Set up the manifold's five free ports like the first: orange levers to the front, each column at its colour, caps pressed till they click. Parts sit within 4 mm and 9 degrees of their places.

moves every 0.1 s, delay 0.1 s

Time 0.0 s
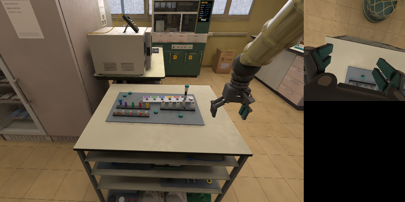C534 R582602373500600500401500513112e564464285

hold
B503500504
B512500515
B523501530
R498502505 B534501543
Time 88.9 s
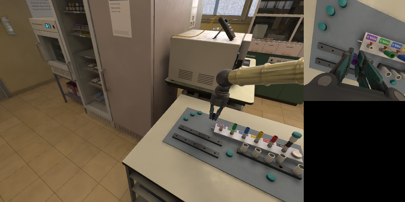C534 R590631407499600500587501451014e637522310

R537511497e516510489
R522514499
R509514500
R502509500
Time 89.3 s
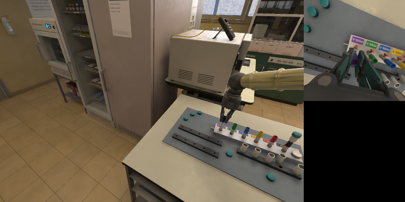C534 R603636406499600500587501451014e644527305

R499504499
R499501499
hold
hold
hold
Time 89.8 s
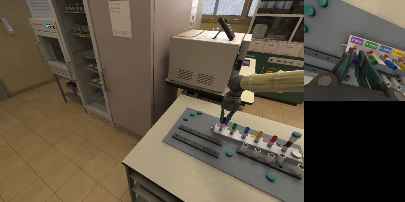C534 R603638406500600500587500451014e645528305

hold
R499501500
R499504501
R500507501500500499500
R500508500
R499508500
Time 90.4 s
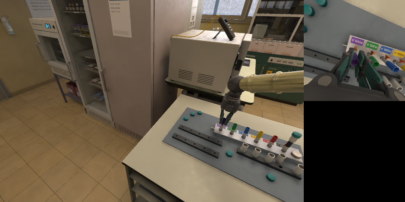C534 R603640406500600500587500451014e644528306

R499508500
R500509500
R500510500
hold
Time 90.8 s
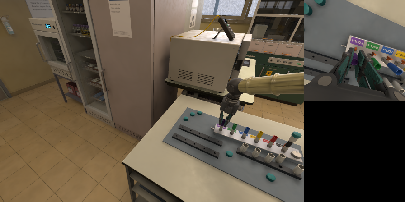C534 R603642407501600501587500451014e644529308

R500508500
R500508500
R500509500
R500510500
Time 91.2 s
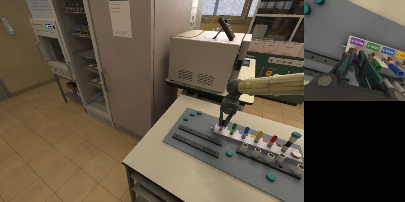C534 R603643407501600501587500451014e644530308

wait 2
R500508500
R500506500500500500513
R500505500
R500503500500500500516
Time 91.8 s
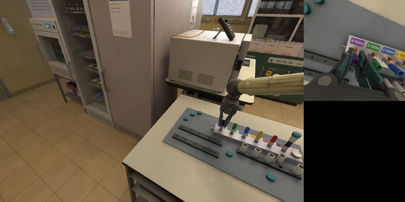C534 R603644407501600500587499451022e644529308

hold
R499495499
R499484499
R500470500
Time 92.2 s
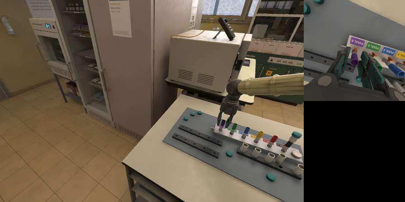C534 R603643406501600500587499451032e643529308

R500456500500500501500e503486487
R502451496e505484483
R514460484e512486474
R527475470e522492464
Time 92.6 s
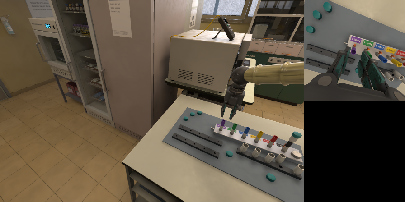C534 R605625405500600501587500451032e645523302

R534490462e528500459
R537498461499500500512e529504457
R537504460e529509457
R536505460e528512456
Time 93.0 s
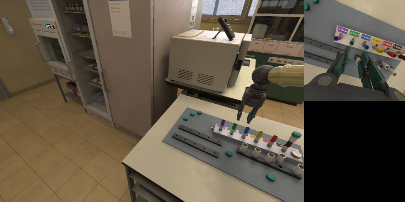C534 R619620389500600500587500451040e656522284

R536507459e527515455
R536509460e525518455
R536511461e524522455
R536512461
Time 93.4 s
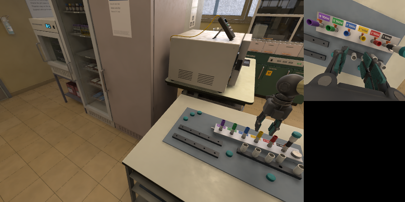C534 R637624370500600500587501451044e671531259

R536513460
R536515461
R536517461e519542452
R534518463499501499500e517551454
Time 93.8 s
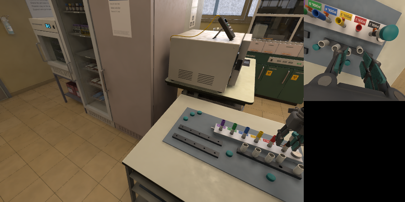C534 R653630353499600500587501451044e680546238

R530521467
R526522472
R516521482e505547479
R507519491e503532490
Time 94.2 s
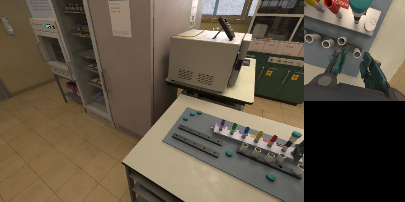C534 R664639342499600500587501451044e684570224

R501512497
R498506499
hold
hold
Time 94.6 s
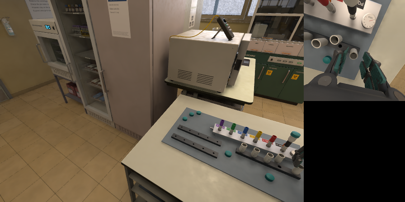C534 R663644341500600500587500451044e682574223

hold
hold
hold
hold
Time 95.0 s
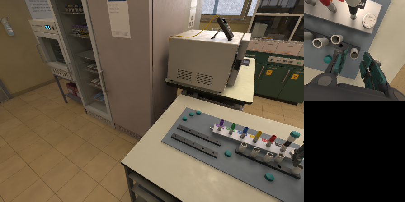C534 R662643341500600500587499451044e682573224

hold
hold
R501502500
hold
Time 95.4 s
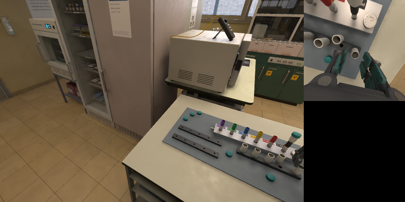C534 R665643341501600500587499451044e685574223

hold
hold
R500507500
R500514500501499500500e501509499
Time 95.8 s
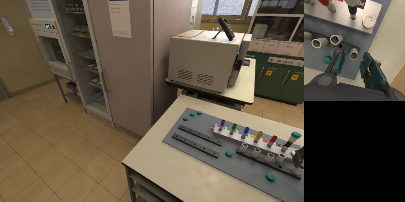C534 R664644341500600500587500451044e684574223

R500518500
R499519500
R499513500
R499508500
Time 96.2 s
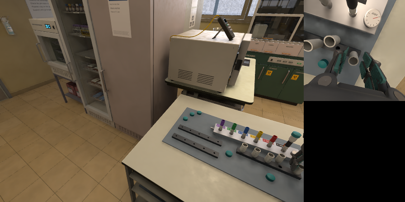C534 R665652341500600500587500451044e684575224

R499503500
hold
R500500500500500500470
hold
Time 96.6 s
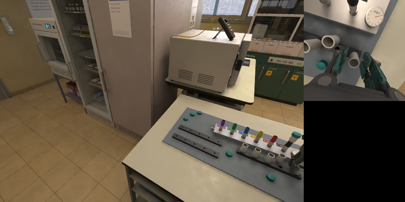C534 R665653341500600500587500451044e685575224

hold
hold
hold
R499499499
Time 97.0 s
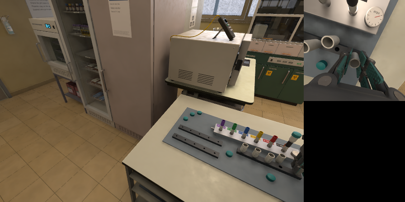C534 R666653341500600500587500451022e685575224

R499497499
R499486500
R499473501
R498461506
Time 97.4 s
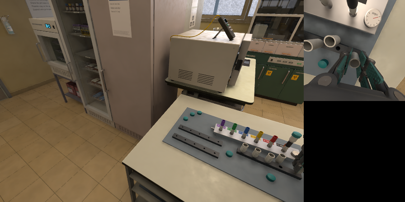C534 R665650341500600501587500451022e685576223

R496454512
R494454520
R492457527
R489462533
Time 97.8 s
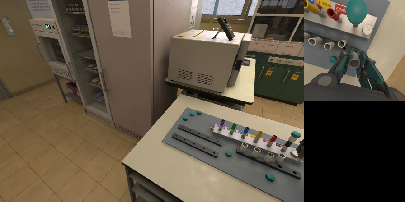C534 R663631348500600500587500451022e683566228

R488467539e488454539
R487475543e486461542
R488484544e485468543
R490498540e486478539
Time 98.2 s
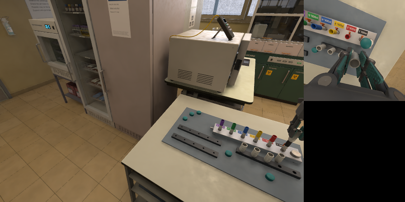C534 R658618365500600500587500451022e677544245

R493512532e489490533
R498519518
R503519506
R503512499
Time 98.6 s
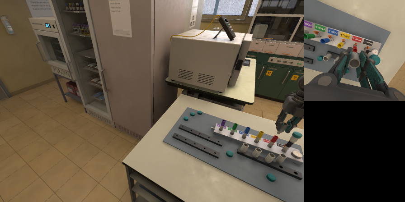C534 R657623376500600500587500451022e673537260

R500504498
R498500499500500500500
R497499500
hold
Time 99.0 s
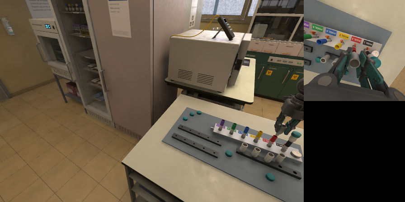C534 R656625376500600500587501451022e672538260

hold
hold
hold
R501501499
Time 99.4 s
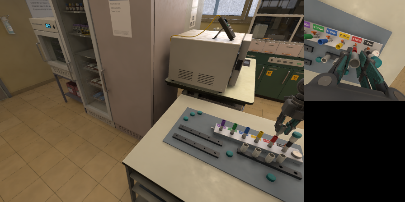C534 R657625376500600500587500451022e674538260

R501499499
hold
hold
hold
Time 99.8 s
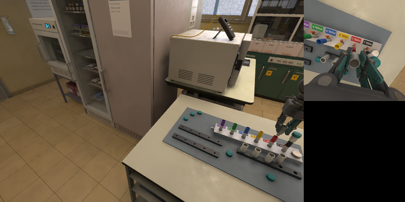C534 R658625376500600500587500451022e674538260

R499501500
R498502501500500499500
R496502502499500497500
hold
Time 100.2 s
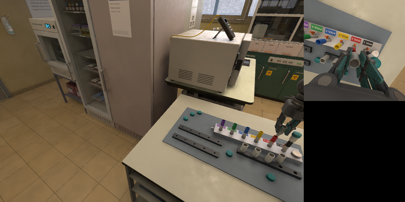C534 R658626376501600500587499451022e673538260

hold
hold
hold
hold
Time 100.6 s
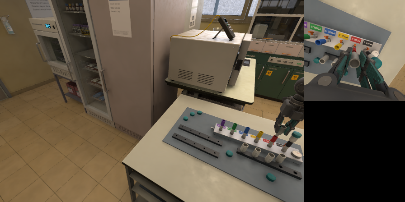C534 R657626377502600499587498451022e673537262

R498499500
R497498501
R497498501
hold
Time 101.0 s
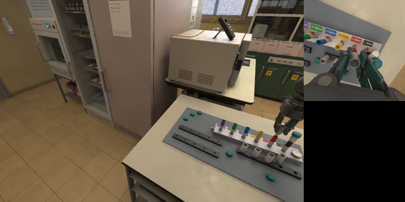C534 R657626377502600499587498451022e673537262

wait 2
R499500499
R500503499
R501506499
R501508499
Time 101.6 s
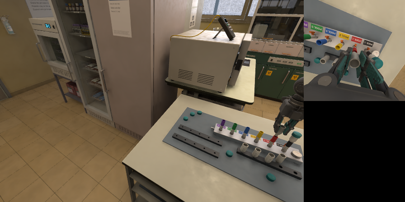C534 R657627377502600499587498451022e673537262

R500509499
R500509500
R500509500
R500509500
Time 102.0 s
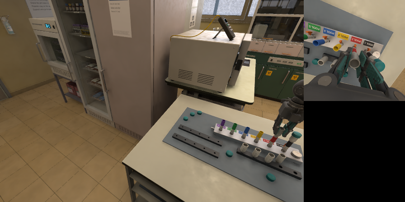C534 R657629377502600500587498451022e673538263

R501509499
R501509499
R500509499
R500509499
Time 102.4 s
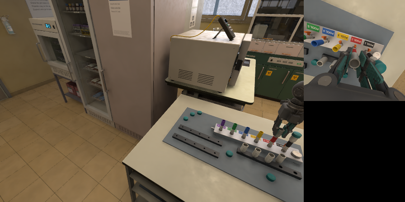C534 R657631377502600500587498451022e673538263

R500508500
hold
hold
R500506499
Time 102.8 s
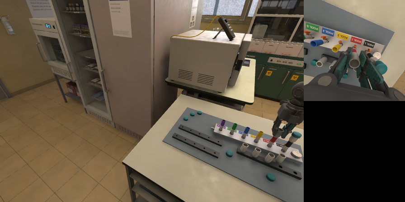C534 R657631377502600500587498451022e673538263

R500505499500500500512
R500504499
R500503500500500500517
hold
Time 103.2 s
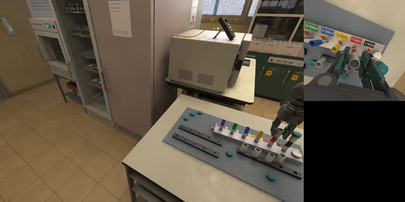C534 R657633376502600500587498451039e673538263

R499495500500500500500
R499484499500500501500
R499473499500504502500
R499470496500518502500
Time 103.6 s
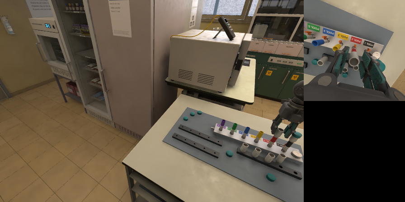C534 R657628376501600500587499451039e673538262

R498473493501533501500e500491488
R498480492501541500500e501493487
R498487491500544500500
R499493491500544501500
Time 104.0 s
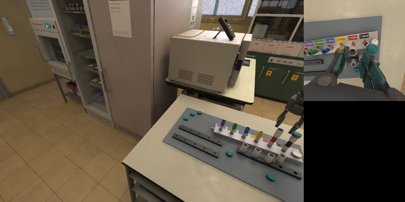C534 R657618373500600500545500411039e673533256

R498494492500543501504e498492493
R498495491500543500500e498492494
R498497491500543500500e498492494
R498498492500544500500e498492494
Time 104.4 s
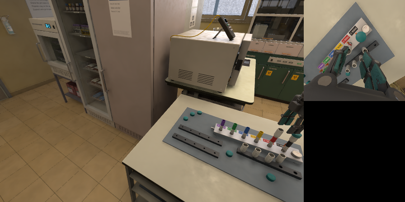C534 R657616369500600501481501402043e672530253

R498499492500544500500e498493495
R499500492500543500500
R499501492500543500500
R498502491500543500500e496489496
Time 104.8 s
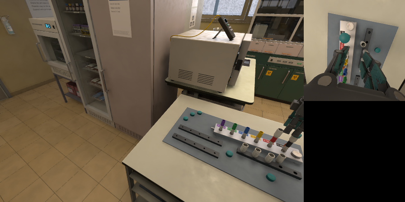C534 R656616366500600500431500428043e671527251

R498503491500543500500e496490495
R499505491500544501500e495489496
R499505492500544501500e494488497
R498507492500543500500e494487499
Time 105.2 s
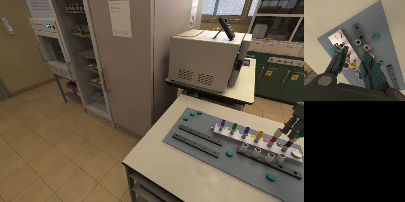C534 R656618362500600500400500494043e669521249

R497508491500543500500e493486500
R498511491500543500500e492486501
R499514492500544500500e491486503
R498519492500544500500e491487507
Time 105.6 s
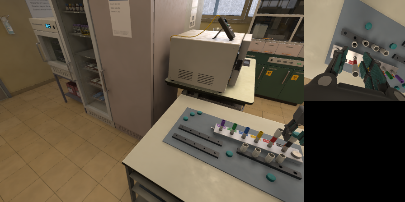C534 R656622359500600500413500549043e666516249

R498524493500541500500e491488510
R499532494501532500500e494495514
R499537496500522500500e497502516
R499532497500511500500e500507514
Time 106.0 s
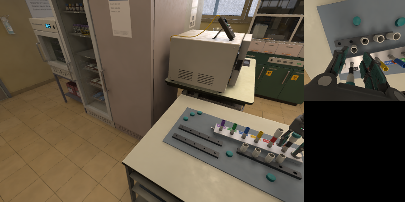C534 R655637356500600500454500589043e663512255

R500522500
R499510500
R499503500
R499500500
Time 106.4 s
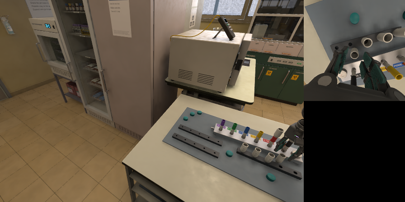C534 R655643355500600500456500590043e663514258

R499500500500500500500
hold
hold
R499506499
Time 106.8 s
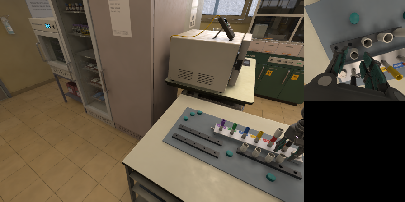C534 R655643355500600500456500590043e663514258

R499515499
R500519500e504509508
R500518501
R499513500
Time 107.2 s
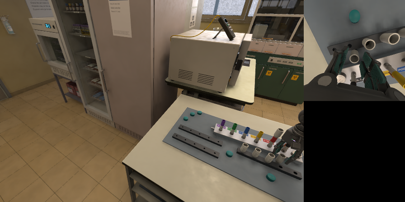C534 R655650355500600500456500590043e663517261

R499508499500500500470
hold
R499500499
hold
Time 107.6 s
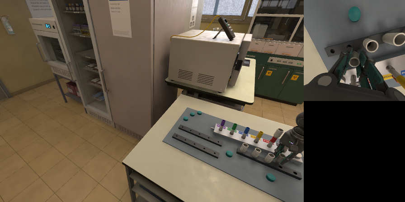C534 R655653355500600500456500590022e664518263

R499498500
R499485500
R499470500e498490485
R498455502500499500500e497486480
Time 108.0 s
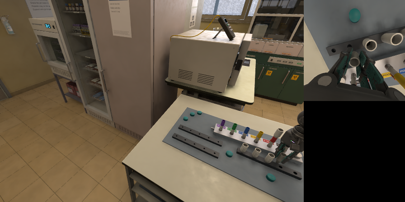C534 R655647355500600500456500590023e663516259

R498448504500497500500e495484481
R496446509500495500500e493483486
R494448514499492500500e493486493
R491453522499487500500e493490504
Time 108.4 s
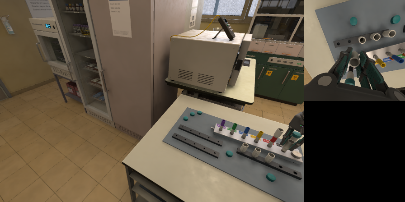C534 R654627358500600501451499587022e662510253

R488460530500481500500e492494514
R484477540500476500500e492501529
R482494545500473500500e493508540
R484513542500475500500e494513541
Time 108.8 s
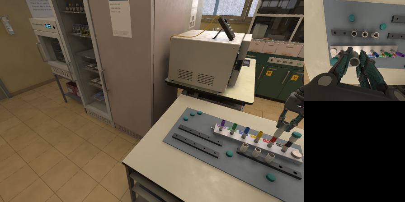C534 R649613373500600500427500568022e658508260

R488525532501481500500e497516535
R493526518501489500500e500514522
R497521506501496500500e501510511
R498513500501499500500
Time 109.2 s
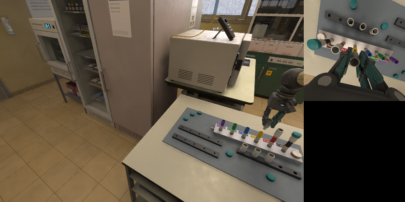C534 R644623384500600499413500549022e656514275

R499505500
hold
hold
hold
hold
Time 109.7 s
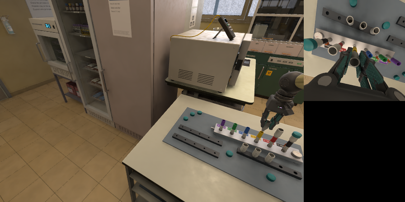C534 R644625384500600500413500549022e656514276

hold
R499501499
R498504499
R498507500
R499508500
